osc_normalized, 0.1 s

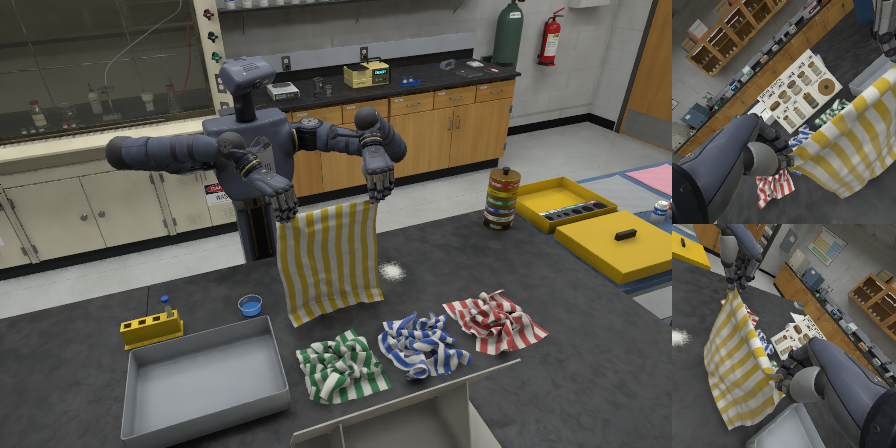R 603 -39 339, 17 12 -98, 80 57 21, 0, tips 15 42 124, 21 59 125, 3 52 128, -13 48 122, -27 50 109. L 626 199 338, 20 -5 -98, -94 26 -20, 0, tips 15 -39 126, 20 -54 126, 3 -50 127, -12 -47 122, -28 -49 109. Base. Camera 1549 -281 899, -79 31 -52, 40 92 -5

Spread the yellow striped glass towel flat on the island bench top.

[0.086, -0.013, 0.047, 0.008, -0.030, -0.034, 1.00, 0.000, 0.000, 0.000, 0.000, 0.000, 0.000, 0.000, 0.000, 0.000, 0.000, 0.000, 0.000, 0.000, 0.000, 0.000, 0.085, -0.008, 0.051, 0.000, -0.026, 0.001, 0.99, 0.000, 0.000, 0.000, 0.000, 0.000, 0.000, 0.000, 0.000, 0.000, 0.000, 0.000, 0.000, 0.000, 0.000, 0.000, 0.000, 0.000, 0.000]
